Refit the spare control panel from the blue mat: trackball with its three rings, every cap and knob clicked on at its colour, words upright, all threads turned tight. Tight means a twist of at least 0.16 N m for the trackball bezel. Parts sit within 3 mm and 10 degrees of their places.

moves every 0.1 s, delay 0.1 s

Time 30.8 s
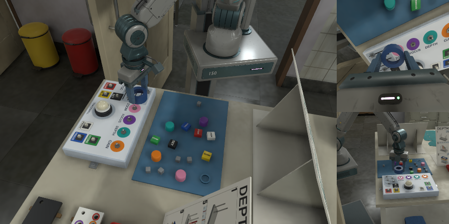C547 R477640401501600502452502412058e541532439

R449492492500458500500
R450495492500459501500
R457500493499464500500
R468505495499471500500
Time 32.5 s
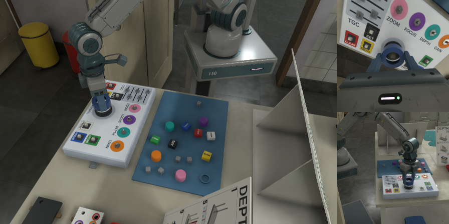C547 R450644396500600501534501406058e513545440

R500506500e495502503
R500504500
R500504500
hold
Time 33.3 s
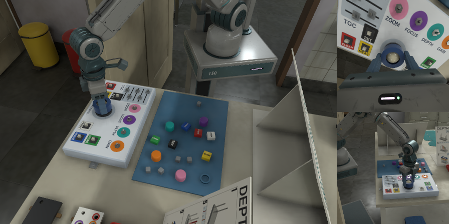C547 R450647396500600501524501403058e512546441

R500501500500556499500
R500501500500557500500
R500501500500557500500e511504485
R500501500500557500500
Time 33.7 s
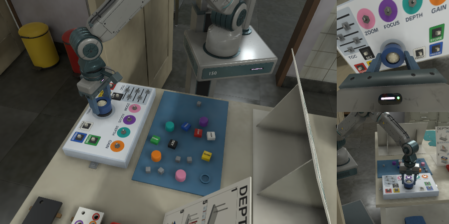C547 R450647396501600501448501415058e515547436

R500501500500556500500
R500501500499556500500
R500501500499556500500
R500501500499557500500e511507485
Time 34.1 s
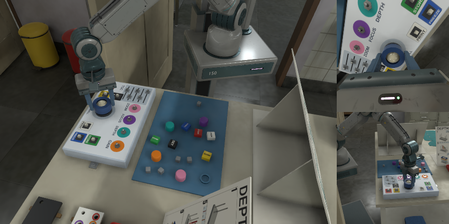C547 R450647396501600500403501478058e520549431

R500501500500557499500
R500501500500556499500
R500501499499556499500
R500501499499556499500
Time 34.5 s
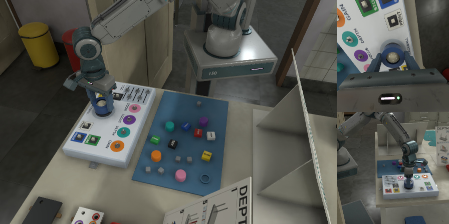C547 R449647396500600499416500555058e524552425

R500501499499556499500e510511485
R500501499499556500500
R500501499499556500500
R500501499499556500500
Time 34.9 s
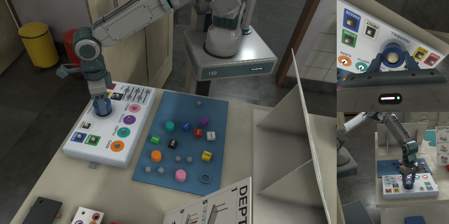C547 R449647396499600500481500598058e528556419

R500501499499556500500
R500502499499556500500e508513488
R500502499499556500500
R500502499499556500500
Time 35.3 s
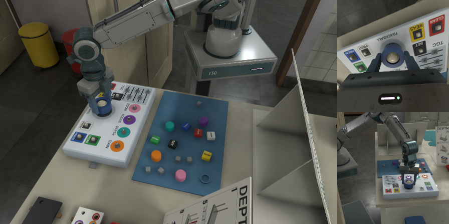C547 R449647396499600501557500582058e531561414

R501502499499556501500e508514488
R501502499499557501500
R501502499499557501500
R501502499499556501500e506515490
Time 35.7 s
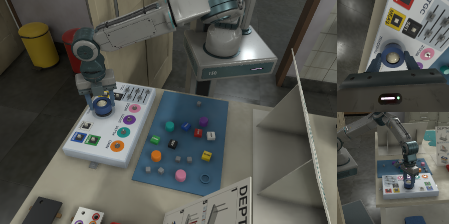C547 R449647396500600501599500516058e534566410

R501502499500552501500
R501502499500534501500
hold
R500502499500502500500
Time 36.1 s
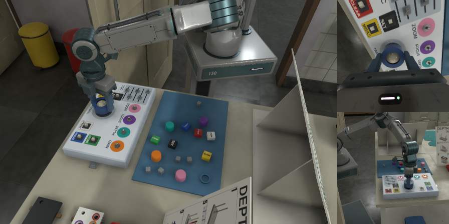C547 R449647396500600501587500450058e535571407

hold
hold
R500500500500500500500
hold
hold
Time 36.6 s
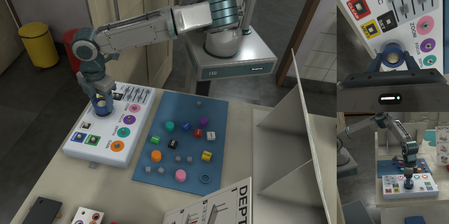C547 R449647396500600501586500448058e535571407

hold
R500500499500500500512
hold
hold
hold
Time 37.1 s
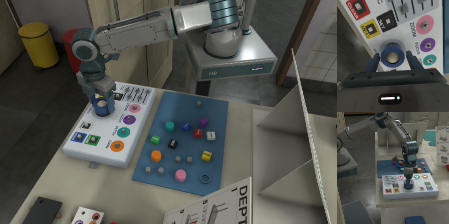C547 R449647396500600501585500448070e535571407

R500500501500498500500
R500501501500481500500
R501501500500460501500
R500500500500447501500
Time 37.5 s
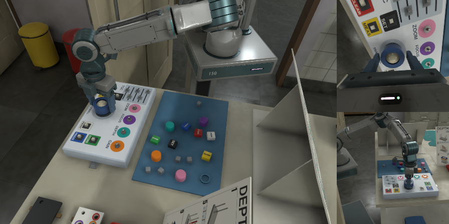C547 R449648396500600501593500464070e535570407

R501500500501444500500e497488508
R500500500501444500500
R500500499500444500500
R500499500500444500500e494487510
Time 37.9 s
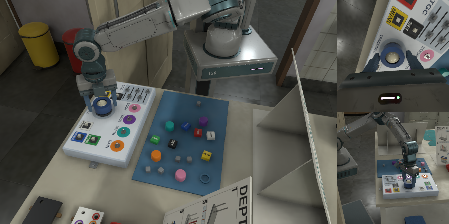C547 R450648396499600501591501541070e533565411

R500500500500444500500
R500500500500444500500
R500499500500444500500
R500499501500444501500
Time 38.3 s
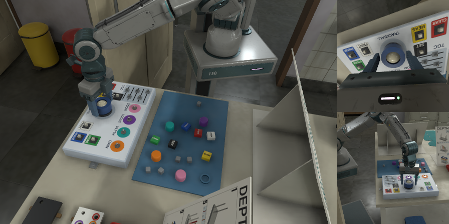C547 R449648396499600499535501594070e530559416

R500500500500444500500e492490511
R500499500500444500500
R500500499501444500500
R500500500500444501500
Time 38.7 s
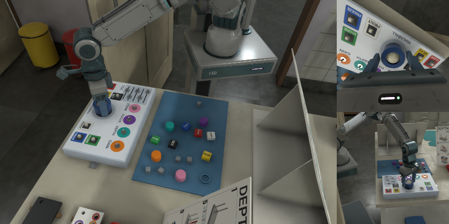C547 R450648396500600499457501590070e527555421

R500500501500444500500
R500500501500444500500
R500499500500444500500e492495511
R500499500500444501500
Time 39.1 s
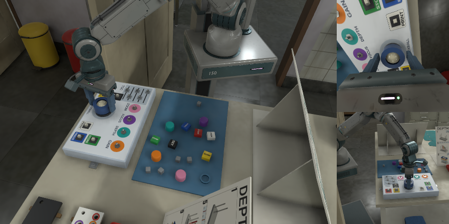C547 R450648396501600499405501532070e522551427

R500500500500444501500
R500500500500444500500
R500500500501444500500
R500499500500444501500
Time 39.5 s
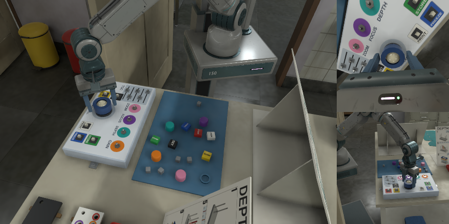C547 R450648396501600500411501454070e519549432

R501500500500444501500
R500500501500444500500
R500500500500444500500
R499499500500444500500e492498511
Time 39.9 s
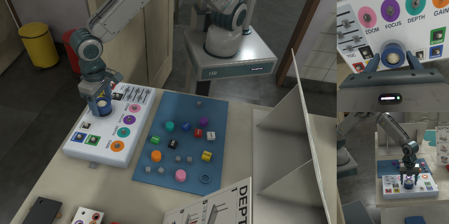C547 R450648396501600501471501404070e514547437

R500499500500446501500
R500500500500462500500
R500500501500483500500
hold
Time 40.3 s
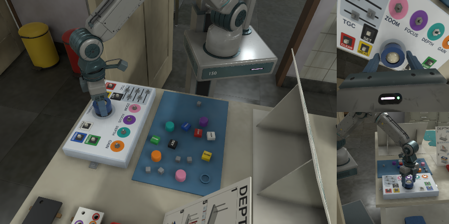C547 R449648396500600501533501406070e511547441

R501500499500500500460
R500500500500501500460
R500500500500501500460
R500500500500500500490
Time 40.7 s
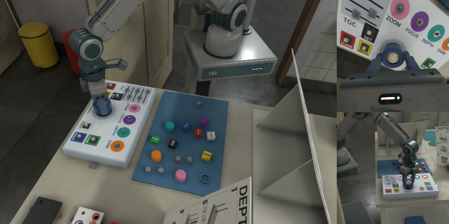C547 R450648396500600501534501406058e511547442

R500500500500500500490
R500500500500500500490
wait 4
R500500500500522500505
R500501500500544500500
R500501500500556500500
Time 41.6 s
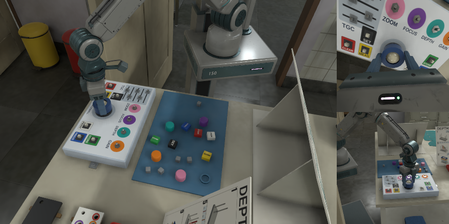C547 R450648396500600501515501401058e511547441

R500501500500556500500
R500501500499556500500e511503486
R500501500499556500500
R500501500499556500500
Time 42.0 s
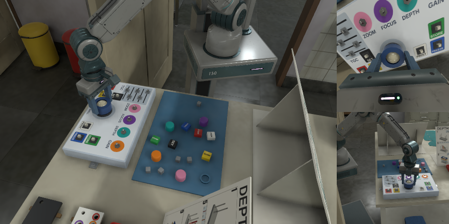C547 R450648396501600501440501420058e515548436

R500501499499556500500
R500501499499557500500
R500501499500557500500
R500501499500556500500e512507485
